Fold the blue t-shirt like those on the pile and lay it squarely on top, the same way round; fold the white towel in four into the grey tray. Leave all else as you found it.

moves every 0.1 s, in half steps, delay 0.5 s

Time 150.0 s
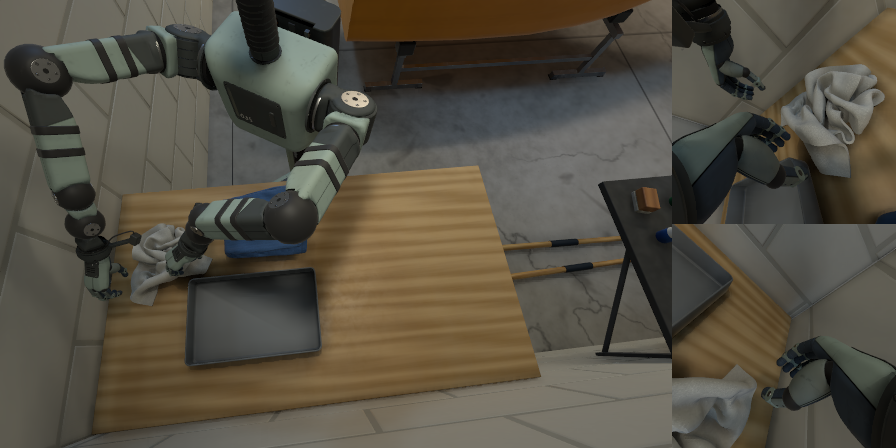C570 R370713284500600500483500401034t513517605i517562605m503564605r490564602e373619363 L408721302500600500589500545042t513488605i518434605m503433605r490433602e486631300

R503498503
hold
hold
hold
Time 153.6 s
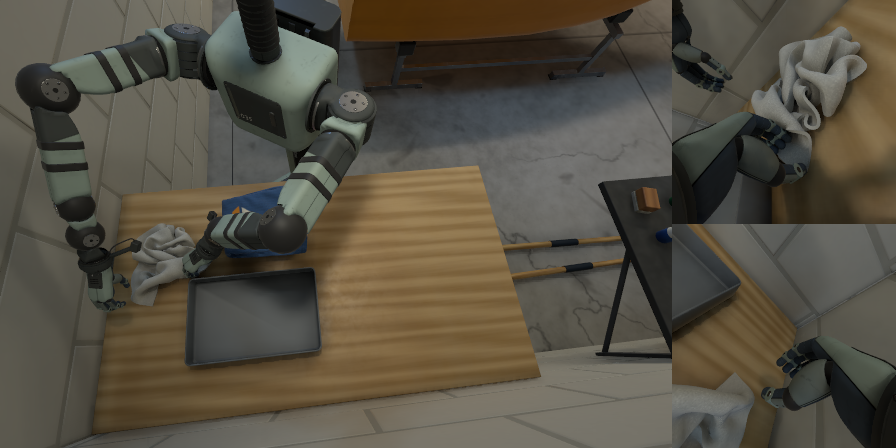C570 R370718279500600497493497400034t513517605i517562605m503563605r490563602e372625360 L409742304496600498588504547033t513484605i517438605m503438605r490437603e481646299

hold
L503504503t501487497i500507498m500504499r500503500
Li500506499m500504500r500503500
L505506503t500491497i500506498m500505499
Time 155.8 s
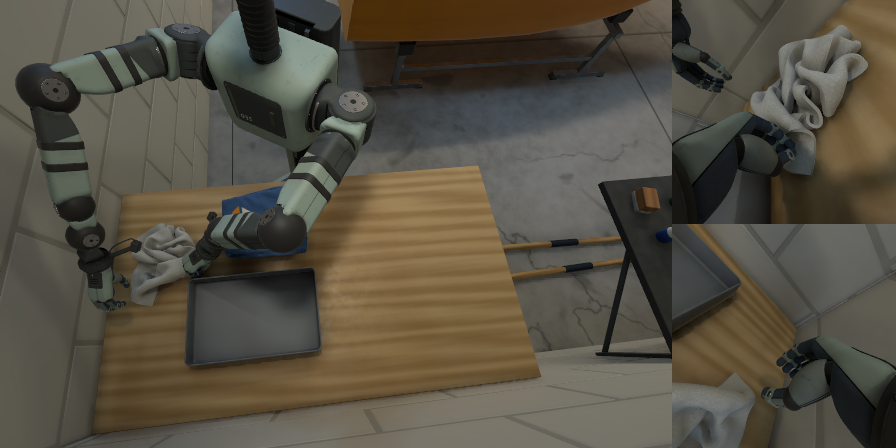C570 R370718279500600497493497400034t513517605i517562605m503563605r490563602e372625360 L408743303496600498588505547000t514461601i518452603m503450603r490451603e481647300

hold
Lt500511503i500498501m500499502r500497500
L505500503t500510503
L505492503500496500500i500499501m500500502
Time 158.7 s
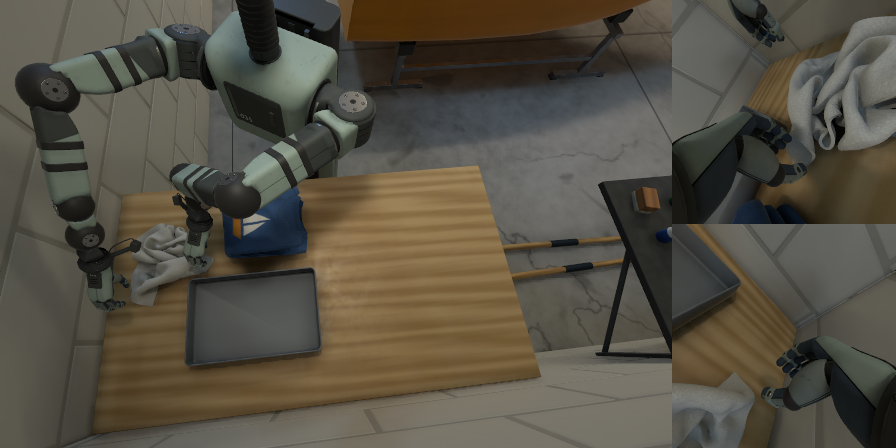C570 R370718279500600497493497400034t513517605i517562605m503563605r490563602e372625360 L410735310498600494526506596034t512484605i518438605m503438605r489437602e458646317

L502514502
hold
hold
hold
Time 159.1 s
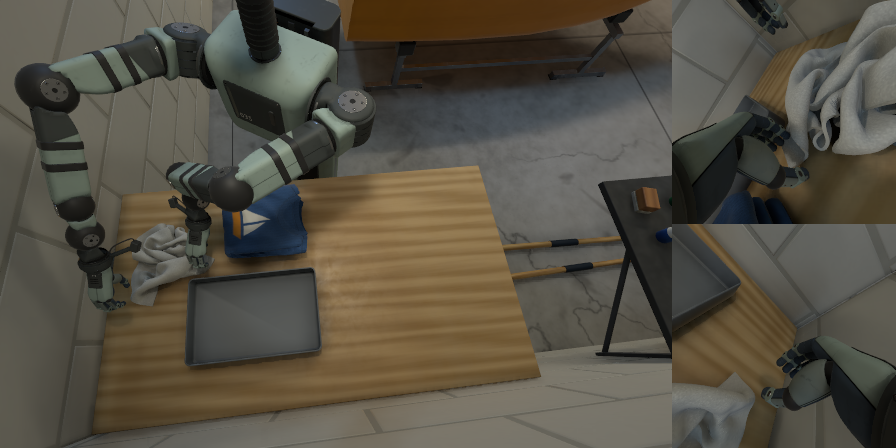C570 R370719279500600497493497400034t513517605i517562605m503563605r490563602e372625360 L410738310499600494516507599046t512490605i518431605m503431605r489431602e455649321

L502500502
L502502502
L502502502
L502504502
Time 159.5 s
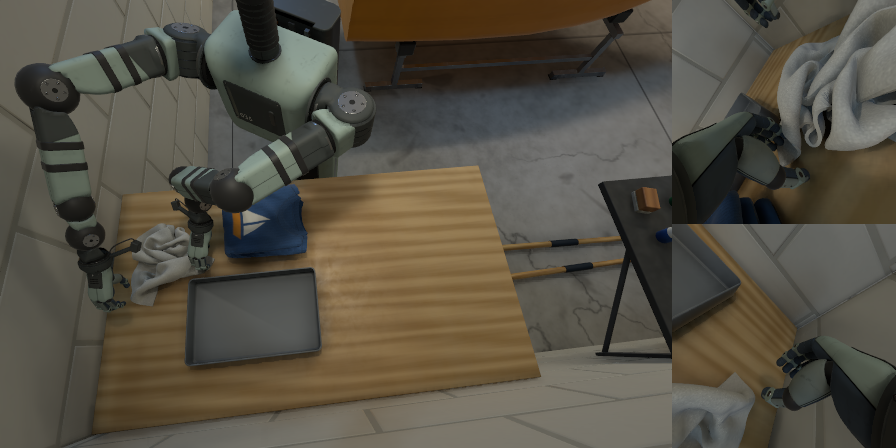C570 R370718279500600497493497400034t513517605i517562605m503563605r490563602e372625360 L410742310499600493516507598047t512490605i518431605m503431605r489430602e455652322

L502504502
L502504502
L504504501
L504504501
Lt500498500i500501500r500503500
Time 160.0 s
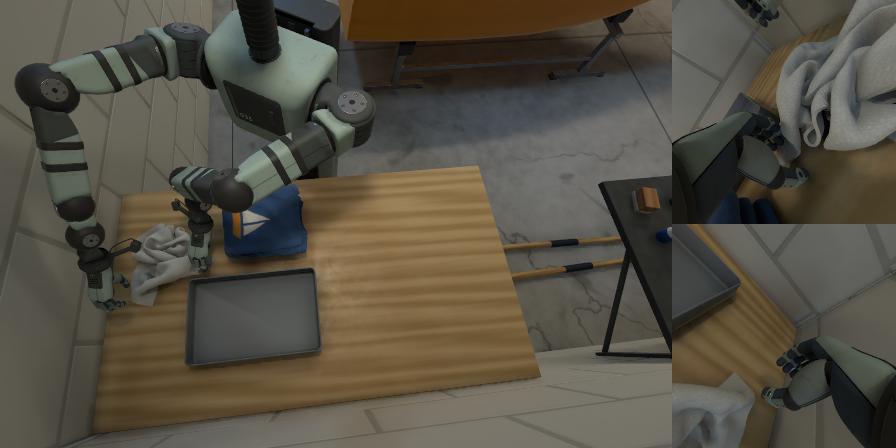C570 R370718279500600497493497400034t513517605i517562605m503563605r490563602e372625360 L409742310499600493516507598047t512490605i518431605m503431605r489430602e455652322

L502504500t500493500i500503500m500502500r500506500
Lt501488499i500506500m500503500
Lt501482497i500509499m500505499
L502504500t501483497i500510499m500506499r500503500
Lt500506501i500501500m500502500r500498500
Lt499510502i500500501m500501501r500499500
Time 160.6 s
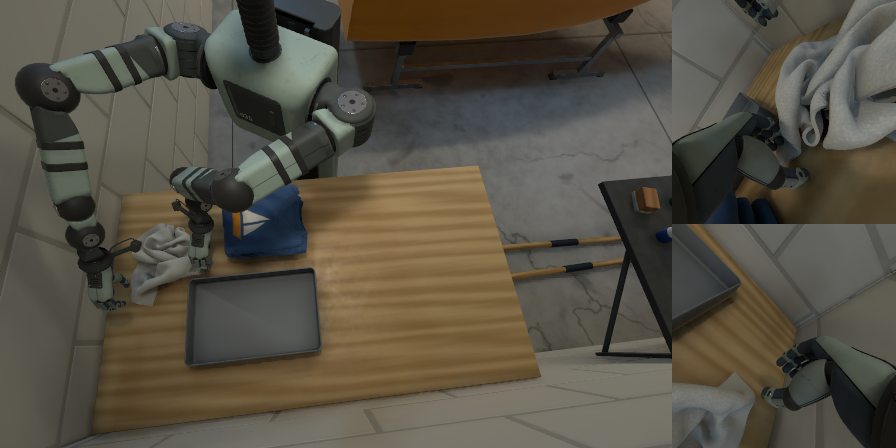C570 R370718279500600497493497400034t513517605i517562605m503563605r490563602e372625360 L409743310498600493516507598047t512490605i518430605m503431605r489431602e455653322

L503504503m500501501r500499500
Lt500502500i500502500m500503500r500503500
Lt500497500m500501500r500506500
L502504502t501491499i500504499m500501500
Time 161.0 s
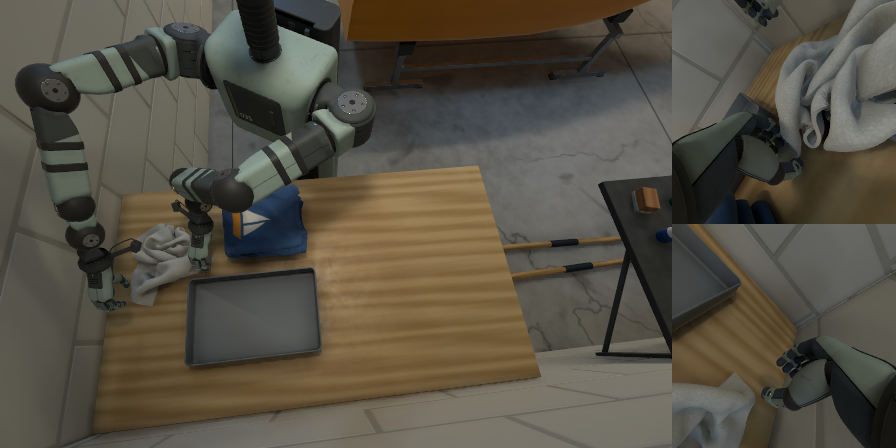C570 R370719279500600497493497400034t513517605i517562605m503563605r490563602e373625359 L409743310498600493516507598026t513475603i518437605m503435604r489436602e455653322

L502504500t501485497i500507499m500502500
Lt501483496i500510498m500504499r500502500
Lt500491498i500508499r500502500
Lt500493498i500508499m500504500r500503500
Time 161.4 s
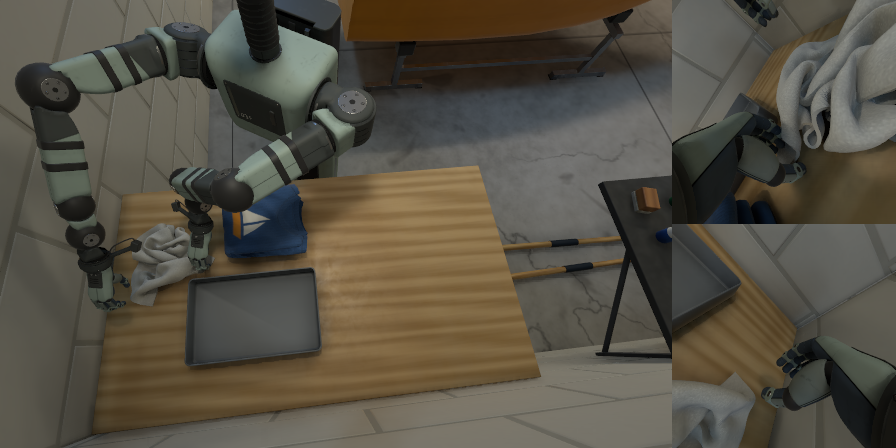C570 R370718279500600497493497400034t513517605i517562605m503563605r490563602e372625360 L409743310498600493516507598033t513483604i517437606m503436605r489436602e455653322

L503504503m500503500r500504500
Lt501495499i500506499m500504500
L502504502i500506499r500503500
Lt501495499m500503500r500503500
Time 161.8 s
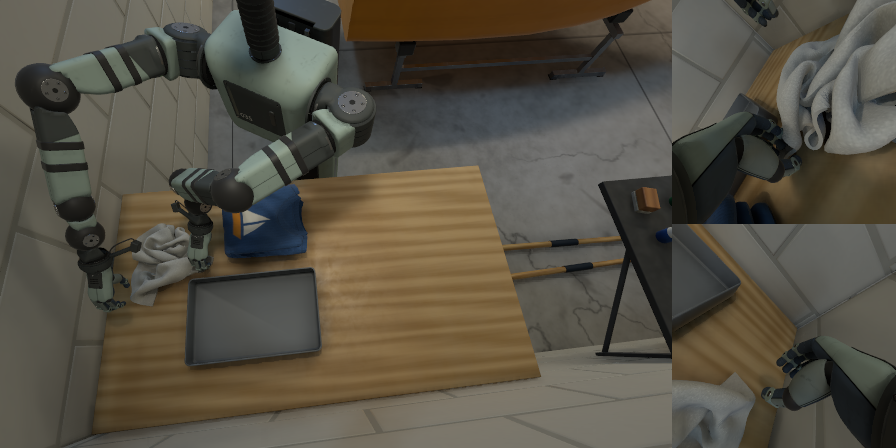C570 R370719279500600497493497400034t513517605i517562605m503563605r490563602e372625360 L409743309498600493516507598017t513470602i517441605m503439604r489441602e455653322

Lt501495498i500506498m500503500
Lt501494498i500507498m500503500r500503500
L502504502t501494498
Lm500502500
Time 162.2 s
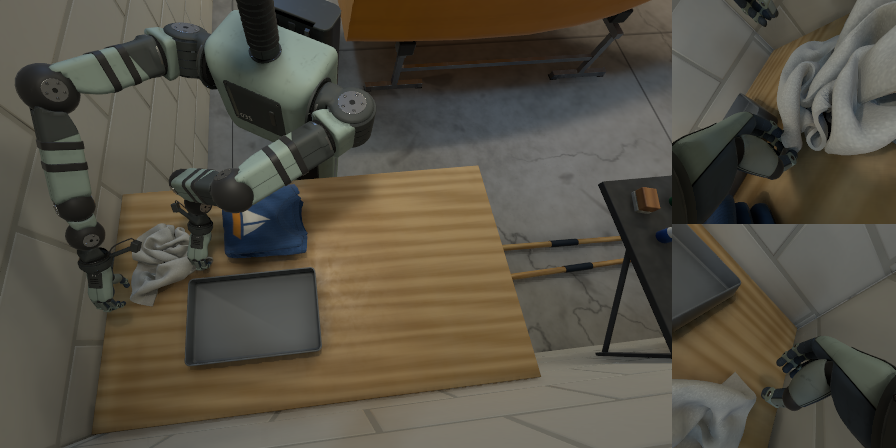C570 R370718279500600497493497400034t513517605i517562605m503563605r490563602e372625360 L409743309498600493516507598007t513464601i517447604m503443604r489445602e455653322

L502504502t502494498i499506499r500501500
Lr500501500
L502504502m500501500
Lt502493497i500507498m500502500r500502500
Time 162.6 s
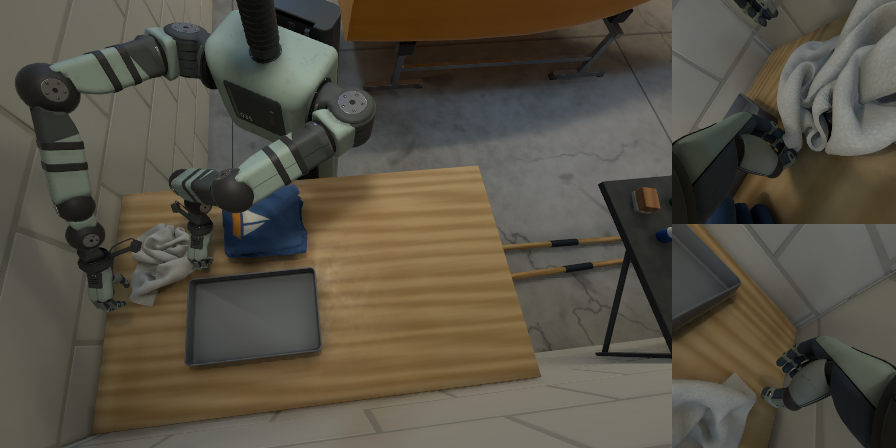C570 R370718279500600497493497400034t513517605i517562605m503563605r490563602e372625360 L409743309498600493516507598002t513463601i518449604m503447604r489449602e455653322

L502504500
hold
Lt502492497
hold
Lr500501500
Li499507498m500502500
hold
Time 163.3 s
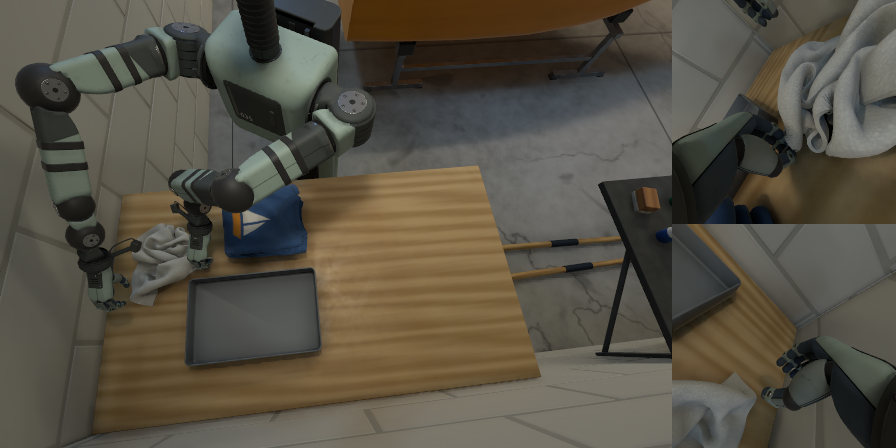C570 R370718279500600497493497400034t513517605i517562605m503563605r490563602e372625360 L409743309498600493516507598000t512463601i518451604m503449603r489451602e455653322

hold
Lt502491497
hold
Lr500501500
Li500508497
L502498502t502491496
L503486503502502500500m500502499
L505476503504504499500
L505468503504504499500
L503468503504504499500
L503468503502504498500
L503468505502506500500
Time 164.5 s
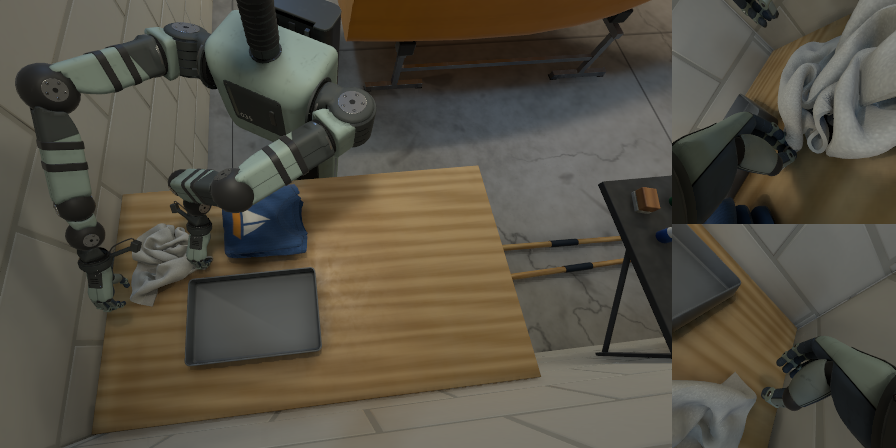C570 R370719279500600497493497400034t513517605i517562605m503563605r490563602e372625360 L409742309499600493516507598000t512463602i518451605m503450604r489453602e455652322

L503466505502506500500
L503464505504506499500e511464493
L504464507504508499500e508460498
L504462507502508500500e509468496
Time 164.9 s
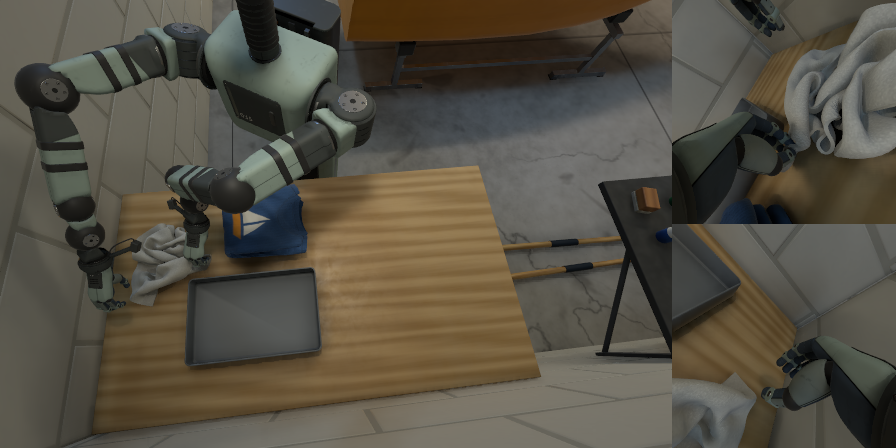C570 R370718279500600497493497400034t513517605i517562605m503563605r490563602e372625360 L409736309499600496519504598000t512462602i518451604m503450604r489453602e456647320

L504462507502506500500e509472496
L503464505502506500500e511470495
L503464505502508500500e511460502
L504464507502508500500e509462504
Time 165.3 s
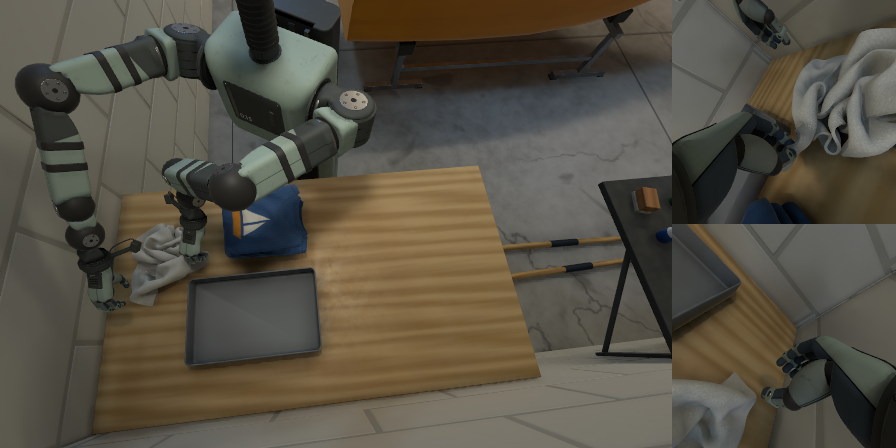C570 R370719279500600497493497400034t513517605i517562605m503563605r490563602e372625360 L409729310500600498524502597000t512462602i518451604m503450604r489453602e458641319

L504464507502506500500e511468502
L504464507500506500500
L503464505500508500500
L502464508500508500500
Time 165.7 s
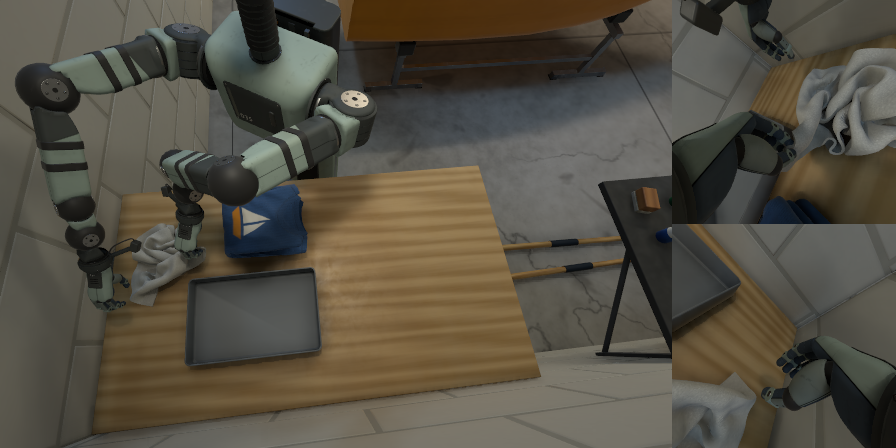C570 R370718279500600497493497400034t513517605i517562605m503563605r490563602e372625360 L409722312500600499529500596000t513462602i518451604m503450604r489453602e460634318

L501464506500506500500
L502464508500506500500e510464510
L502464508500508500500e511460514
L501472506
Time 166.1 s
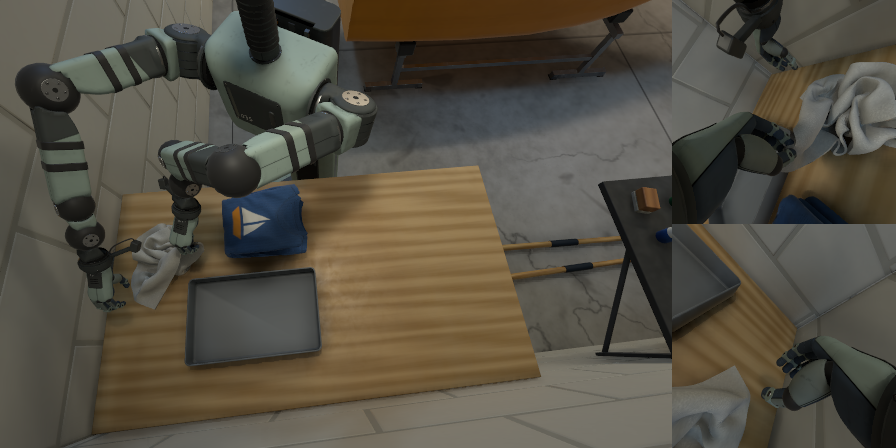C570 R370718279500600497493497400034t513517605i517562605m503563605r490563602e373625360 L409714313501600500534500594000t513462602i518451604m503450604r489453602e462626319

L503484503
hold
hold
hold
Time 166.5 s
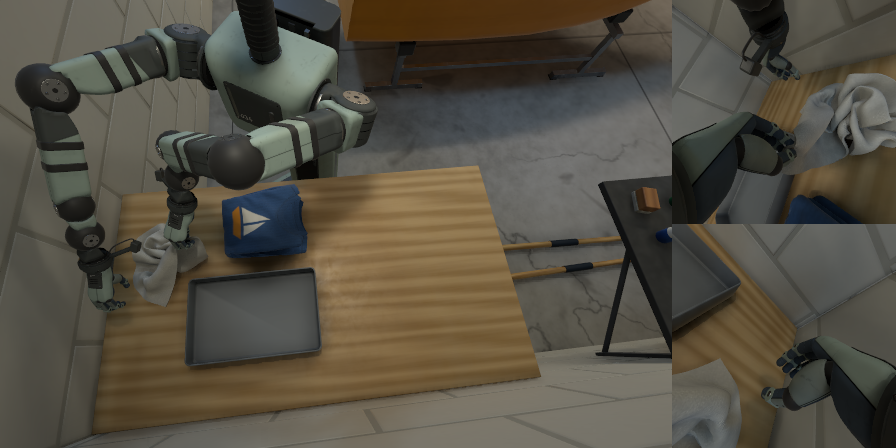C570 R370719279500600497493497400034t513517605i517562605m503563605r490563602e373625360 L409707314501600500538500592000t513462602i518451604m503450604r489453602e465620320

hold
hold
L505500503
hold
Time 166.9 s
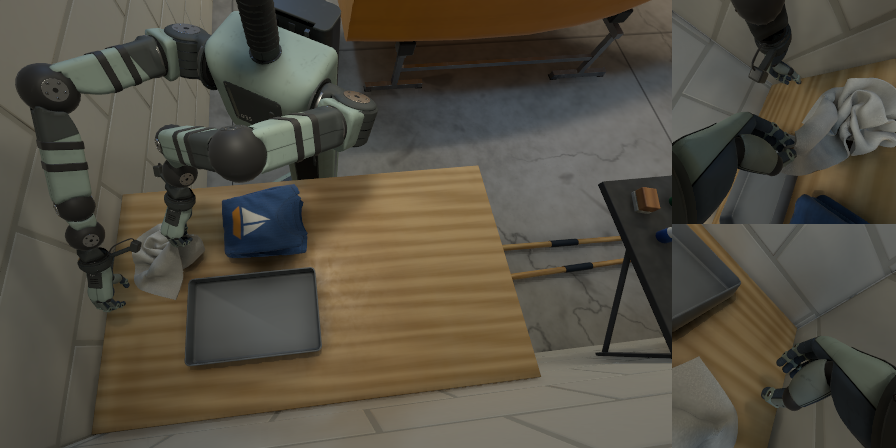C570 R370718279500600497493497400034t513517605i517562605m503563605r490563602e373625360 L409704315501600500540500592000t513462602i518451604m503450604r489453602e466616321

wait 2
R516504500508494500500t500498500i500501500m500501500r500502500
R529512500519490502500i500502500
R534516498523488503500t500497500i500503500m500503500r500503500
R534514498523486501500t500499500i500501500m500501500r500501500
R534514498523486501500t500497500i500503500m500503500r500503500
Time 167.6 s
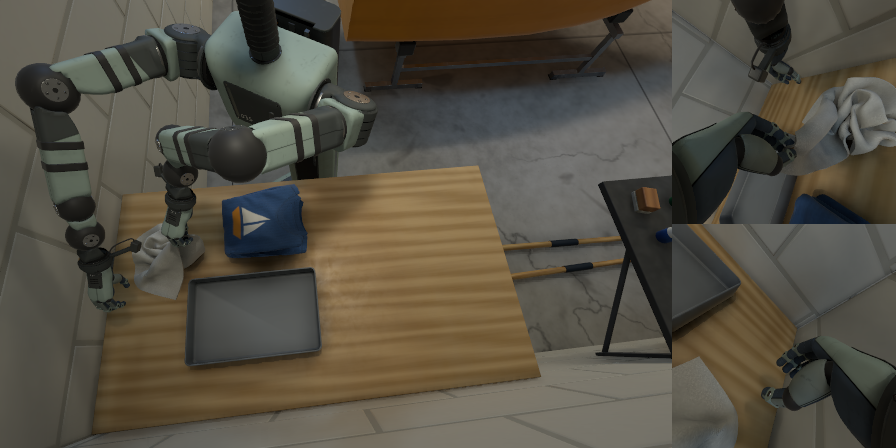C570 R370718279500600497493497400034t513517605i517562605m503563605r490563602e373625360 L409704315501600500540499592000t513462602i518451604m503450604r489453602e466616321

R533516501523488501500t500498500i500501500m500501500r500501500
R535516500521488501500t500496500i500504500m500504500r500504500
R534516498521486501500t500499500i500501500m500501500r500501500
R534514498523486503500t500496500i500504500m500504500r500504500
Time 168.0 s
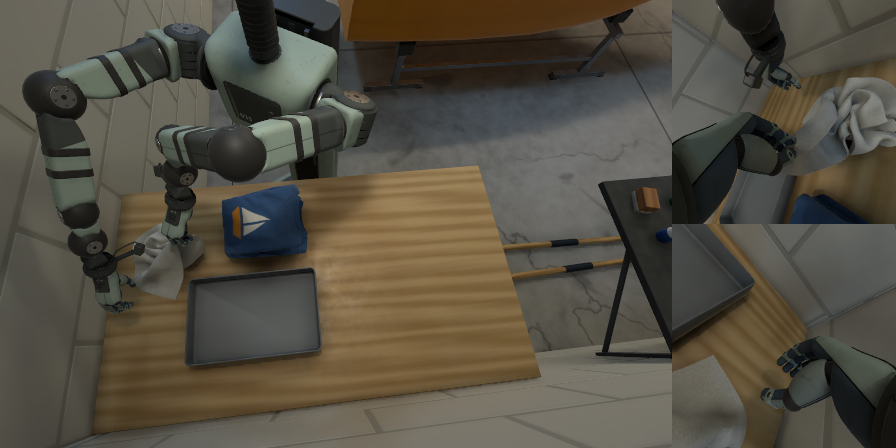C570 R374721279499600508499508400037t512515604i517564605m503564605r490565602e377626356 L409704315501600500540499592000t513462602i518451604m503450604r489453602e466616321

R533516501523488503500
R527522502517488502500
R519530504511490502500
R516534507509490502500
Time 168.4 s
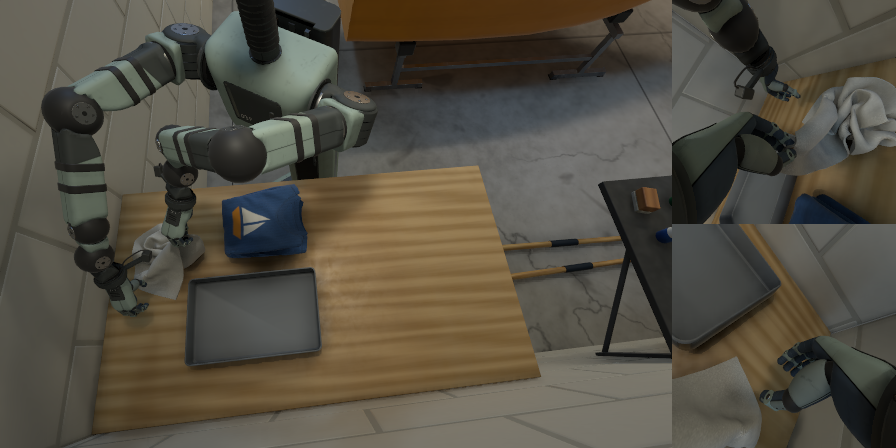C570 R381724279497597524508524403041t512512605i517566605m503566605r490567602e384630350 L409704315501600500540499592000t513462602i518451604m503450604r489453602e466616321

R514534507509492502500
R511528504504494501500
R505524503
R501522504
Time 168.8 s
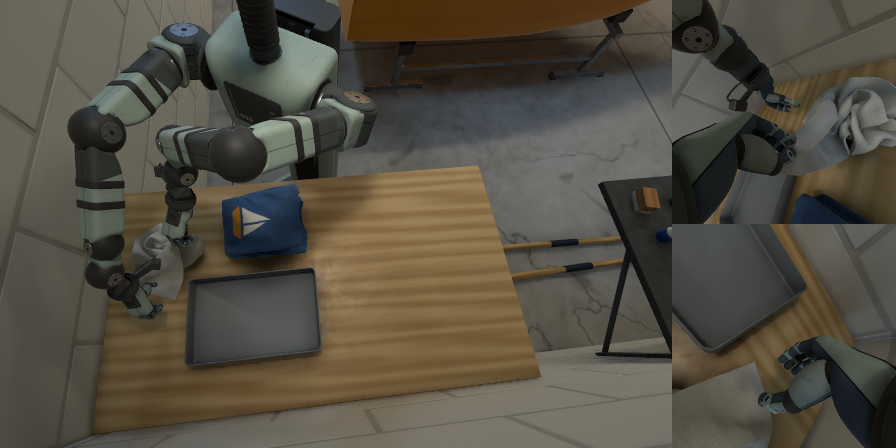C570 R387728279493592538517539409048t512509605i517570605m503570605r490570602e392636344 L410704315501600500540499592000t513462602i518451604m503450604r489453602e466616321

R501522506
R499514513
R497504521
R496498526
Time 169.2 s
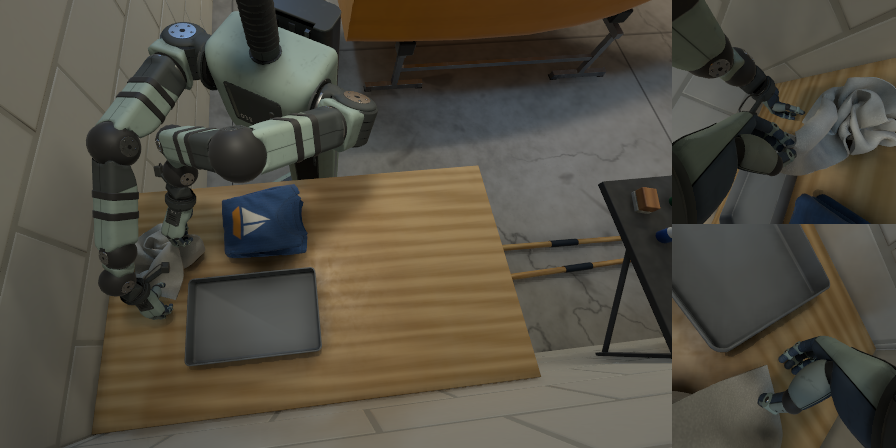C570 R389736280490590543522544413049t512509604i517570605m503570605r490571602e396643342 L409704315501600500540499592000t513462602i518451604m503450604r489453602e466616321

R497496523
R497498515
hold
hold
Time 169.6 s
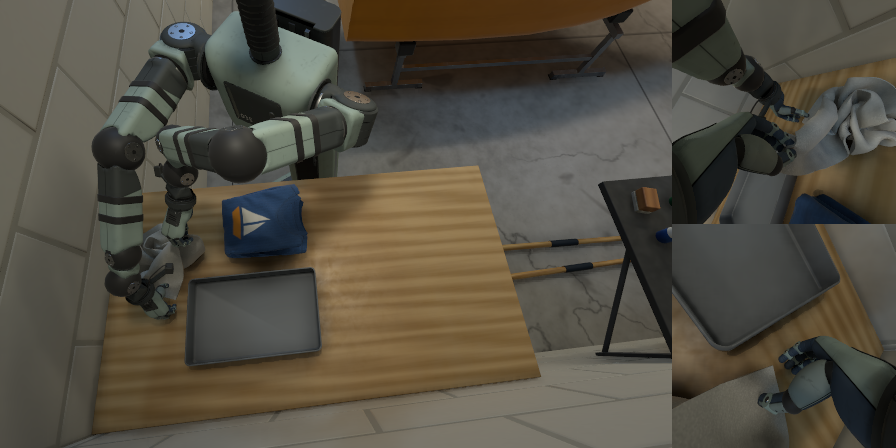C570 R389740281489590543522544413049t512509604i517570605m503570605r490571602e396646342 L409704315501600500540499592000t513462602i518451604m503450604r489453602e466616321

hold
R503500503t501502500i500499500r500497500
R503504505t501507500i500497500m500498500r500494500
Rt500502500i500499500m500499500r500499500
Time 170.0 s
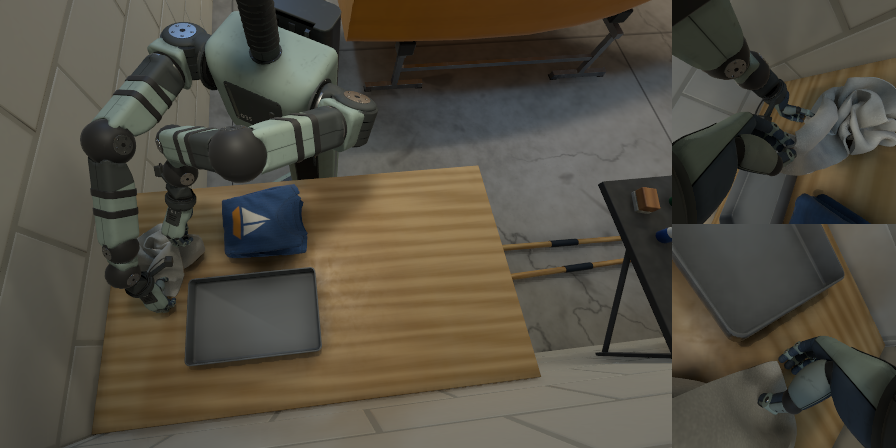C570 R388740285489590542522544413049t512509604i517570605m503570605r490571602e393642343 L409704315501600500540500592000t513462602i518451604m503450604r489453602e466616321

Rt500504500i500496500m500495500r500497500
R501504504t500502500i500496500m500495500r500497500
R501504506t500504500i500495500m500495500r500495500
Rt500504500i500496500m500495500r500496500
R501502506t500504500m500499500r500495500
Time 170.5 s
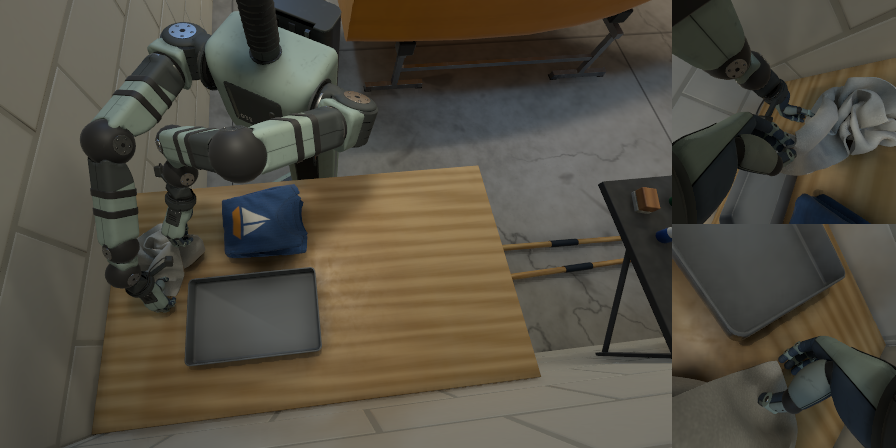C570 R388740285489590542522544413047t513510605i517569605m503570605r490568602e393642343 L409704315501600500540499592000t513462602i518451604m503450604r489453602e466616321

R501502504t500509498i500495499m500497499r500495500
R501502504t500511498i500494499m500497499r500495500
R501502504t501514496i500492498m500495499r500496500
Rt501508498i500495499r500497500
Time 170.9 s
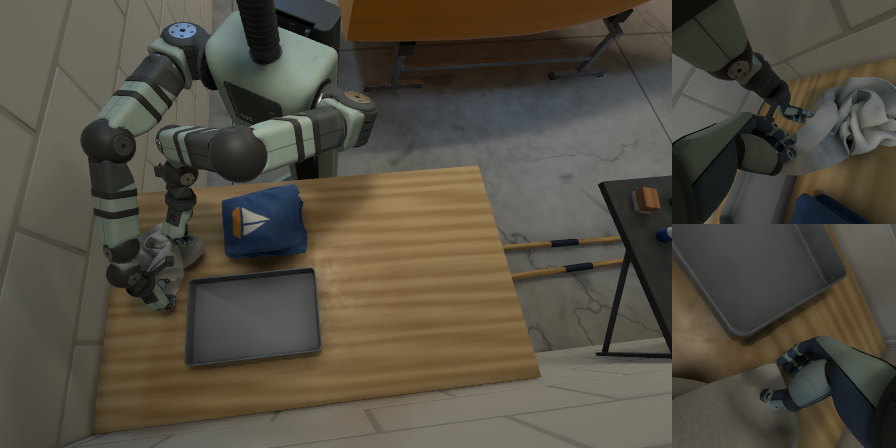C570 R388741285489590542522543413038t513514605i517564605m503565605r490564602e393643343 L409704315501600500540499592000t513462602i518451604m503450604r489453602e466616321

R503500503t501508498i500495499m500496500r500497500
R503500503t500503500i500497500r500497500
R503500503t500506499i500495500m500496500r500497500
R501500504t500506499i500495500m500496500r500497500
